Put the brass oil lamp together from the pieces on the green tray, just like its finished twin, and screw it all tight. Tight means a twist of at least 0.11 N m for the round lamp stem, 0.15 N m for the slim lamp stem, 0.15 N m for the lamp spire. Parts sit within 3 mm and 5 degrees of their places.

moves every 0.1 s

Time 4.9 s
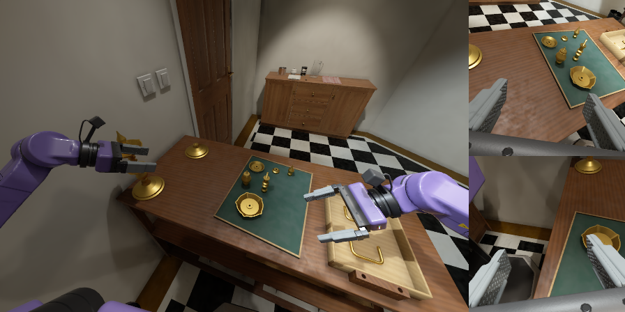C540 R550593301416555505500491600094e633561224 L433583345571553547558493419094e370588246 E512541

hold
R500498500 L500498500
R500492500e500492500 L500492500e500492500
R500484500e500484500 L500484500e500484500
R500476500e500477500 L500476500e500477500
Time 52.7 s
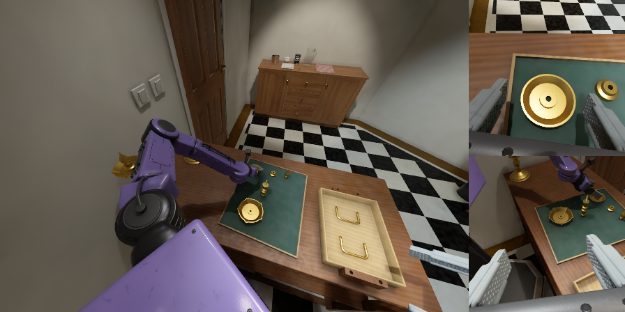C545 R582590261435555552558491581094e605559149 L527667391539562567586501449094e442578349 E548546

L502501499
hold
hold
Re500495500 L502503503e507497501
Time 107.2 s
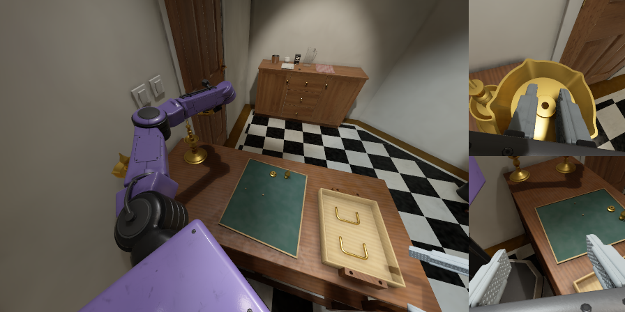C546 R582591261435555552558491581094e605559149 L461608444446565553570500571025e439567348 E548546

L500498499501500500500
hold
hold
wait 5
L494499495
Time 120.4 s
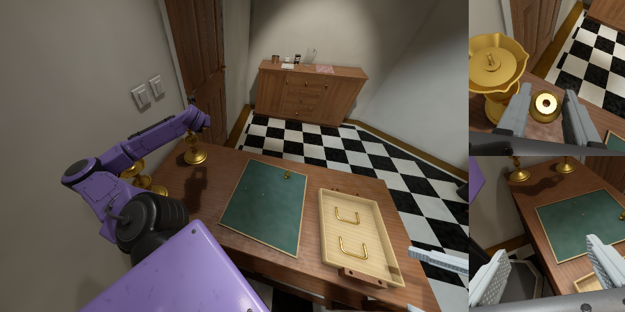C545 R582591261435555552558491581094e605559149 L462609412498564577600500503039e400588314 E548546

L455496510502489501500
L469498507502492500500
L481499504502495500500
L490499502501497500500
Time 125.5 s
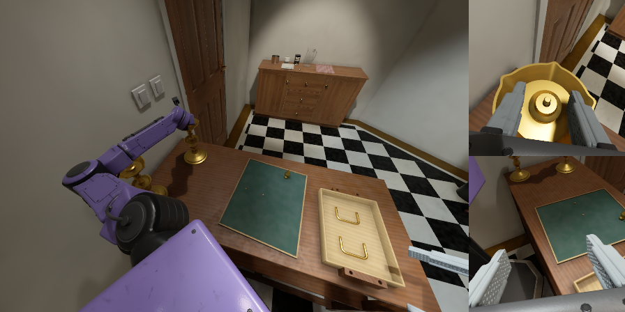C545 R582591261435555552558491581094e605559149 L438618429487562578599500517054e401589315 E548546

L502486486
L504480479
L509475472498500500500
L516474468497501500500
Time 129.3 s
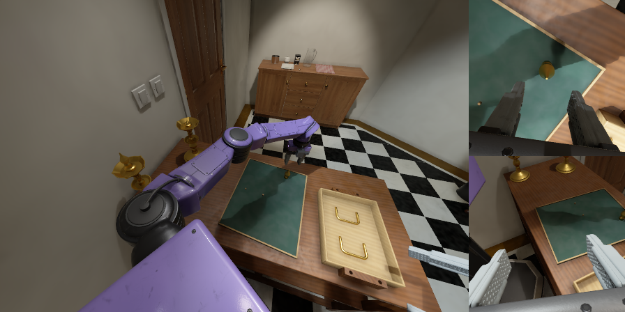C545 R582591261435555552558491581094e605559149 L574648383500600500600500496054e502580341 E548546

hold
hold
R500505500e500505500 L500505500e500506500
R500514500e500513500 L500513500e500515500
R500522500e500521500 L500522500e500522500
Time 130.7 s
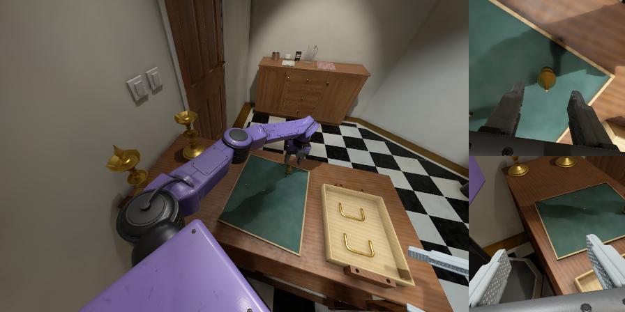C545 R582591261435555552558491581094e605559149 L574648383500600500600500496054e502581341 E548546

L500517499
L500524499
L500530500
L500532500
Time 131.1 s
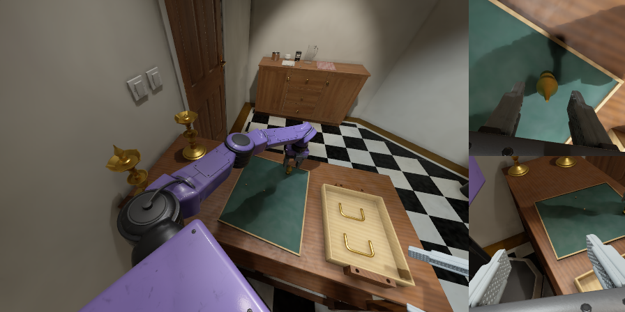C545 R582591261435555552558491581094e605559149 L574656382500600500600500496054e504585339 E548546

L500528500
L500521500
L500513500
L500506501500500499500
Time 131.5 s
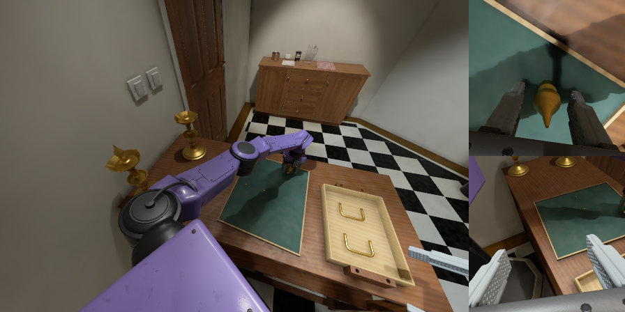C545 R582591261435555552558491581094e605559149 L573665383500600500600500496054e507589336 E548546

L500503500
hold
hold
hold
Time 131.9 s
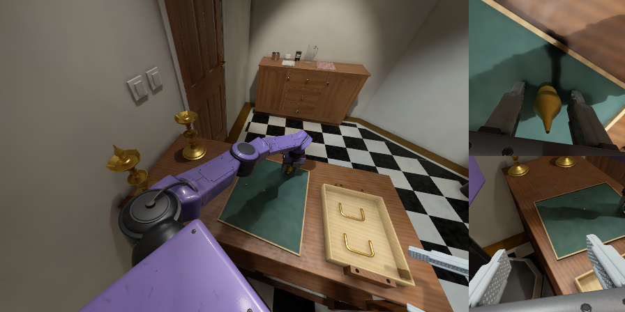C545 R582591261435555552558491581094e605559149 L574666383501600500600499496054e507590336 E548546

L500499500500500500460
L500499500500500500460
L500500500500500500460
L500500500500500500471
hold
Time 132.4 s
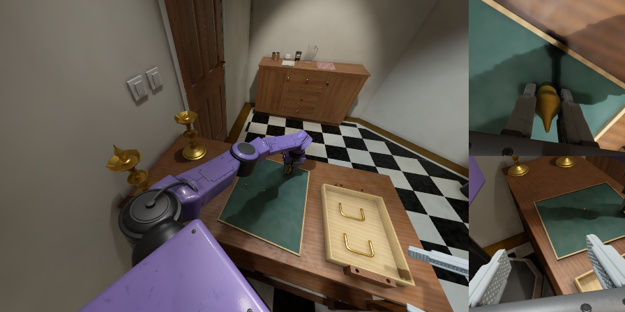C545 R582591261435555552558491581094e605559149 L574666383501600500600499496029e507590336 E548546

L500500500
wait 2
L500498500
L500494500
L500487500
L499481500
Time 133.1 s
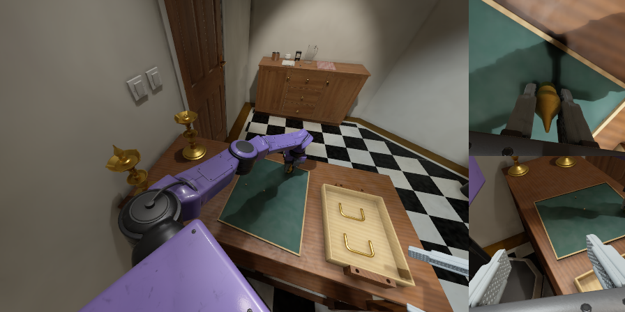C546 R582591261435555552558491581094e605559149 L574663383500600500600500496029e506589337 E548546

L498476500500499500500
L498471500500497500500
L494467502499491501500
L489463504499484500500
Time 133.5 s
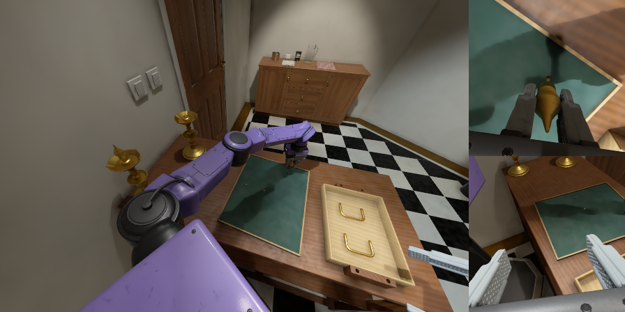C545 R582591261435555552558491581094e605559149 L573654383500600500600500500029e502583341 E548546

L479459507500475500500
L470456510500469500500
L459454514499464500500
L452454517499462500500
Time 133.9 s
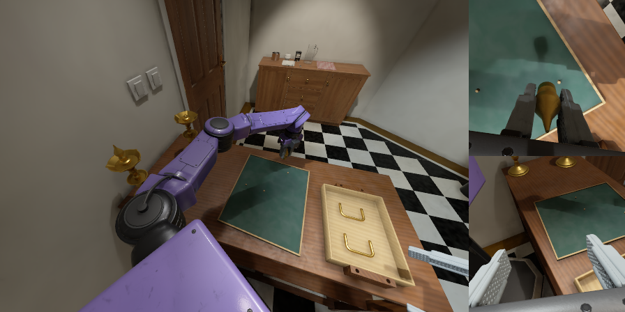C545 R582591261435555552558491581094e605559149 L563639386501600500593499536029e488575348 E548546

L445455519499461501500
L442458520499460501500
L439461521499460501500
L437464522499461501500
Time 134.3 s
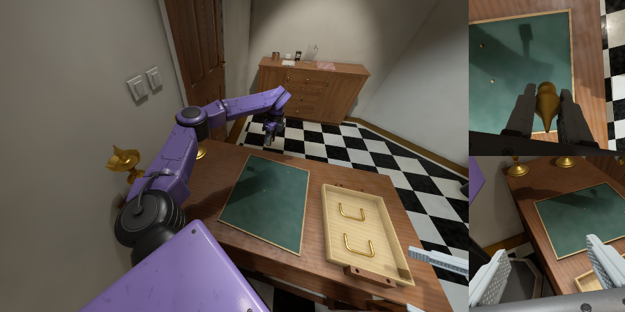C545 R582591261435555552558491581094e605559149 L540621395501600500560500580029e469569352 E548546

L435466523499461501500
L434468523500461501500
L433470523500460500500
L433472523500460500500
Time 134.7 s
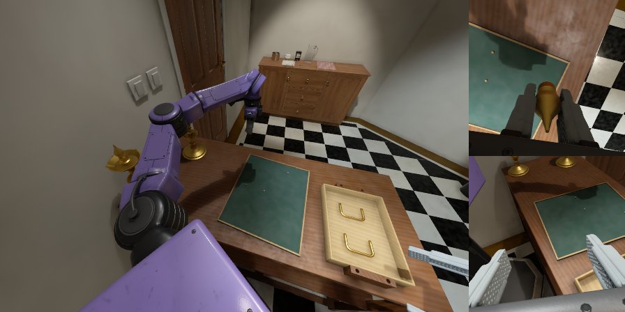C546 R582591261435555552558491581094e605559149 L519611402500600500520500598029e452565351 E548546

L432475524499460501500
L432476524499461501500
L431478525500461501500
L430480525500461501500
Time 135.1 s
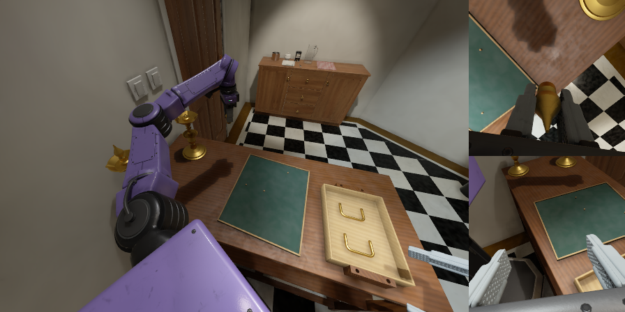C546 R582591261435555552558491581094e605559149 L490601412500600500465500593029e440564348 E548546

L430482525500461501500
L430484525500461500500
L431486524500460501500
L433489523500460501500
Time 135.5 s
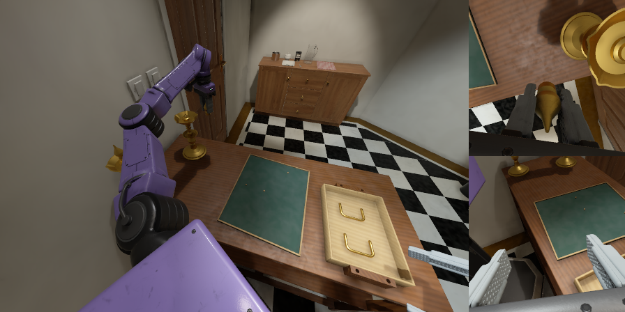C546 R582591261435555552558491581094e605559149 L468596420501600500428501570029e435563346 E548546

L437492522500460501500
L442494520500461501500
L450496517501464501500
L459497515501469501500
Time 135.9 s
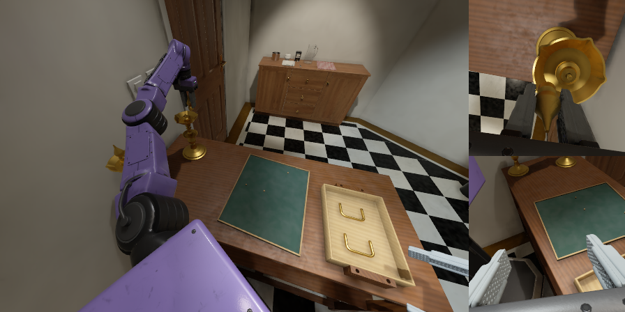C546 R582591261435555552558491581094e605559149 L445594428501600499403501522029e438561347 E548546

L471499511501477501500
L481499507500485501500
L491499503500492501500
hold
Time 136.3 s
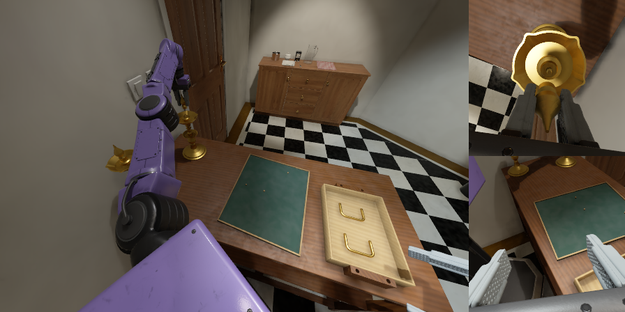C546 R582591261435555552558491581094e605559149 L438594430500600500400500504029e447558349 E548546

L499499500
hold
hold
L500503496
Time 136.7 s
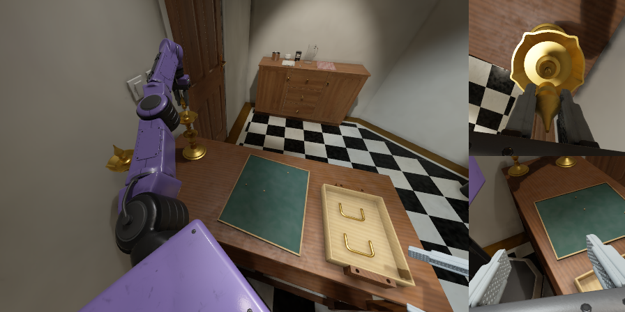C546 R582591261435555552558491581094e605559149 L438594430500600500400500504029e447558349 E548546

L500507491
L499511488
L498511489
L499510493
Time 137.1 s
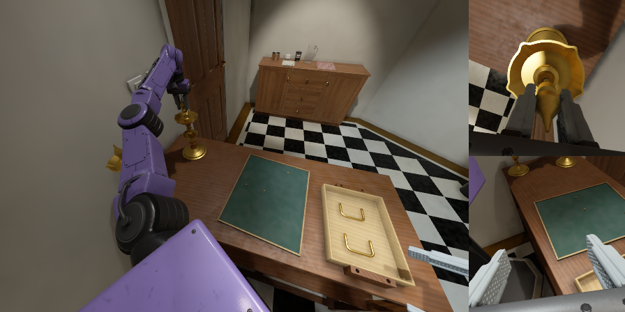C545 R582591261435555552558491581094e606559149 L438598427500600500400500504029e435563346 E548546

L501508497
L502508499
L501507499
L500506499
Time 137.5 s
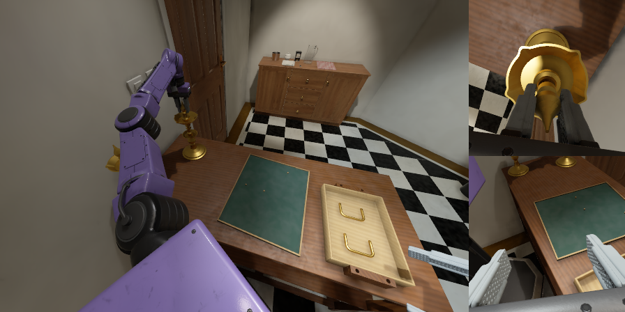C546 R582591261435555552558491581094e605559149 L438601426500600500400500504029e431565345 E548546

L499504500
L500502500
hold
hold
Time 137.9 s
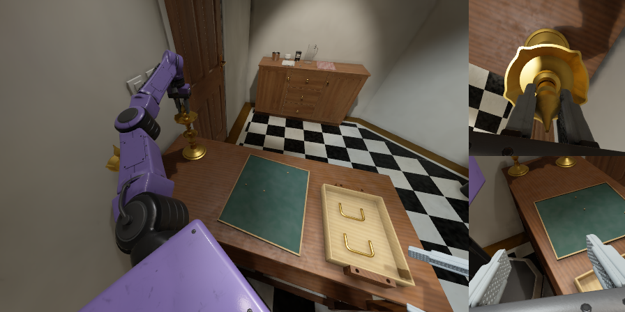C545 R582591261435555552558491581094e605559149 L438602427500600500400500504029e431565345 E548546

hold
hold
L500500499500523500500
L500500499500547500500
L500500500500562500500
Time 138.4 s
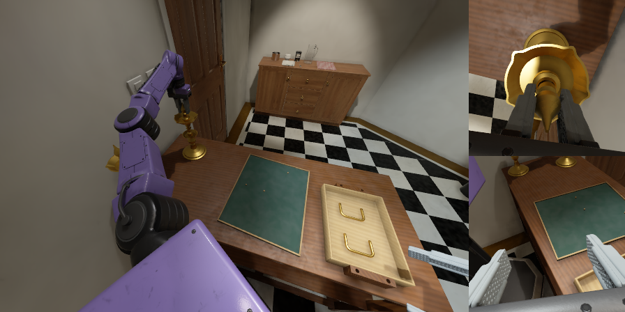C546 R582591261435555552558491581094e605559149 L438602426500600500404500530029e431565345 E548546

L499500500500565500500
L499500499500565500500
L500500499500565500500
L499500500500565500500
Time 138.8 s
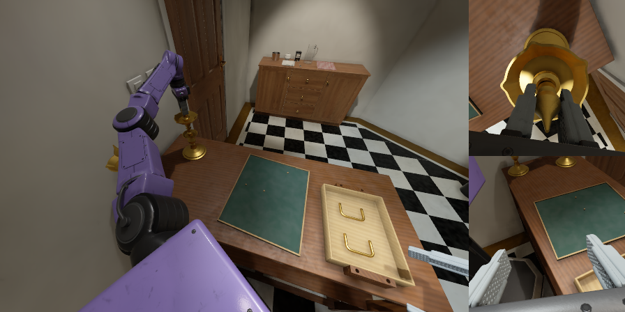C546 R582591261435555552558491581094e605559149 L438602426500600500457500590029e430565344 E548546

L499500500499565500500
L500500500499565500500
L500500500500565500500
L499500499500566500500
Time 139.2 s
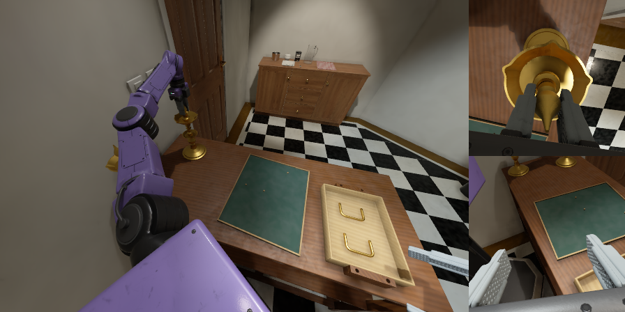C545 R582591261435555552558491581094e605559150 L438602427500600500538500592029e430564345 E548546

L499500500499566500500e502502500
L499500500499565500500
L500500500500565500500
L500500500500565500500
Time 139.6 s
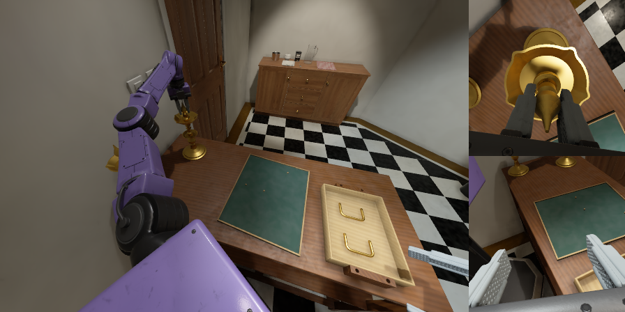C545 R582591261435555552558491581094e605559149 L438602427500600500594500533029e431564345 E548546

L499500500500566500500
L499500500500566500500
L500500500500566500500
L500500500500565500500
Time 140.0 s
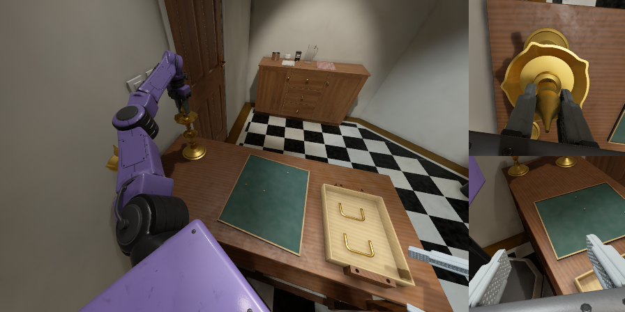C545 R582591261435555552558491581094e605559149 L438602427500600500588500452029e431563345 E548546

L500500500500565500500
L500500500500565500500
L500500500500565500500
L500500500500566500500
